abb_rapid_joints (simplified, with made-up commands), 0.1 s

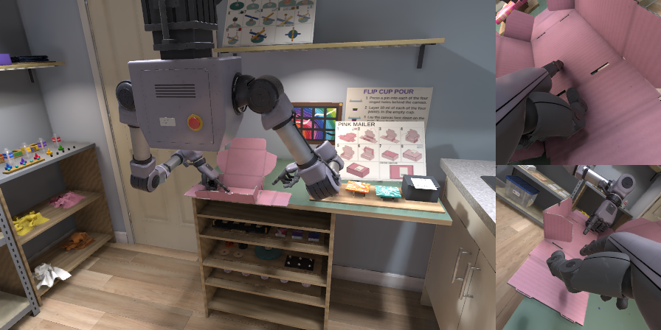R joints 3 31 84 -101 94 89, 366 -246 872, -8 21 -98, 0 98 21, 10, tips 61 64 101, 27 118 118, 5 59 102, -12 52 93, -29 47 84. L joints 3 10 92 -140 95 96, 371 149 807, -6 11 -99, -4 99 12, 5, tips 33 -77 90, 31 -150 88, 5 -43 73, -11 -40 66, -27 -37 60. Torso joints 741. Base. Camera -846 -445 1448, 89 29 -36, 29 -96 -4
T_ROB_R: MoveAbsJ [2.7,30.8,84.4,-100.5,94.3,89.3], v10, fine, tool0;
T_ROB_R: g_MoveTo 9.7;
T_ROB_R: Set_thumb [61.3,64.1,101.0];
T_ROB_R: Set_index [27.3,118.4,118.5];
T_ROB_R: Set_middle [5.0,59.0,101.9];
T_ROB_R: Set_ring [-11.8,52.0,93.0];
T_ROB_R: Set_little [-28.6,47.2,84.0];
T_ROB_L: MoveAbsJ [2.7,9.8,91.7,-139.6,95.4,96.3], v10, fine, tool0;
T_ROB_L: g_MoveTo 4.8;
T_ROB_L: Set_thumb [33.0,-76.7,89.7];
T_ROB_L: Set_index [31.2,-150.1,87.6];
T_ROB_L: Set_middle [5.0,-43.0,73.0];
T_ROB_L: Set_ring [-11.3,-40.1,66.4];
T_ROB_L: Set_little [-26.9,-37.1,59.9];
Set_torso [741.0];
Set_base [0.0,0.0,0.0];

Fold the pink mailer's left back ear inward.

T_ROB_R: MoveAbsJ [1.2,30.8,87.2,-99.5,93.4,91.1], v150, fine, tool0;
T_ROB_R: g_MoveTo 11.2;
T_ROB_R: Set_thumb [67.3,66.1,96.0];
T_ROB_R: Set_index [27.2,117.6,119.3];
T_ROB_R: Set_middle [5.0,68.0,107.9];
T_ROB_R: Set_ring [-12.8,59.0,99.0];
T_ROB_R: Set_little [-29.6,53.2,89.0];
T_ROB_L: MoveAbsJ [2.5,8.8,91.3,-144.1,96.0,95.7], v200, fine, tool0;
T_ROB_L: g_MoveTo 1.7;
T_ROB_L: Set_thumb [33.0,-76.8,90.5];
T_ROB_L: Set_index [30.3,-142.5,97.7];
T_ROB_L: Set_middle [5.0,-43.8,74.0];
T_ROB_L: Set_ring [-11.1,-40.3,65.8];
T_ROB_L: Set_little [-27.6,-37.4,60.4];
Set_torso [740.0];
